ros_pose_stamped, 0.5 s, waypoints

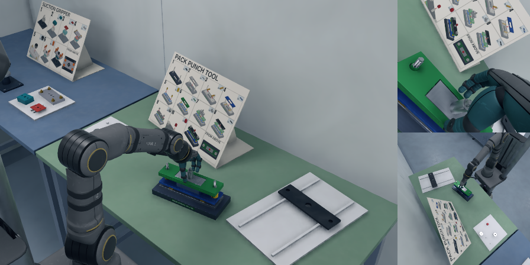R 469 58 99, 0 -7 -100, 98 21 -1, 48, tips 12 9 105, 20 69 106, 6 70 105. Base. Camera -319 -734 1013, 60 57 -56, 69 -73 -1
pose: {position: {x: 0.4689, y: 0.0576, z: 0.0987}, orientation: {x: 0.630, y: 0.776, z: -0.024, w: 0.023}}
gripper: {position: 0.0479}
thumb: {thumb_x: 0.0123, thumb_y: 0.0087, thumb_z: 0.1045}
index: {index_x: 0.0203, index_y: 0.0690, index_z: 0.1055}
middle: {middle_x: 0.0058, middle_y: 0.0695, middle_z: 0.1055}
base: {forward: 0.0000, left: 0.0000, turn_left: 0.000}

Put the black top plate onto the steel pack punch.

pose: {position: {x: 0.4793, y: 0.0421, z: 0.1367}, orientation: {x: 0.643, y: 0.765, z: -0.024, w: 0.023}}
gripper: {position: 0.0675}
thumb: {thumb_x: 0.0123, thumb_y: -0.0006, thumb_z: 0.1045}
index: {index_x: 0.0203, index_y: 0.0796, index_z: 0.1055}
middle: {middle_x: 0.0058, middle_y: 0.0797, middle_z: 0.1054}
base: {forward: 0.0000, left: -0.0002, turn_left: 0.000}
